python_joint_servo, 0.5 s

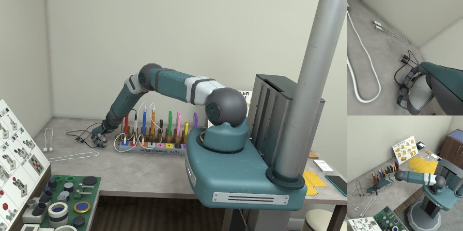R joints 53 83 57 -2 -11, 500 -572 -1, -5 -14 -99, 72 -69 6, 4, tips 18 34 106, 20 60 107, 7 45 63. Torso joints 767. Base. Camera 275 740 707, -9 -93 -37, -99 6 10
arm.servo_j([0.926, 1.455, 0.999, -0.030, -0.198])
arm.gripper.move(0.004)
arm.move_thumb(0.018, 0.034, 0.106)
arm.move_index(0.020, 0.060, 0.107)
arm.move_middle(0.007, 0.045, 0.063)
torso.move(0.767)
base.move(0.000, 0.000, 0.000)

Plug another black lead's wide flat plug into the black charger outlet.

arm.servo_j([0.908, 1.437, 1.088, -0.167, -0.549])
arm.gripper.move(0.000)
arm.move_thumb(0.019, 0.049, 0.097)
arm.move_index(0.021, 0.045, 0.099)
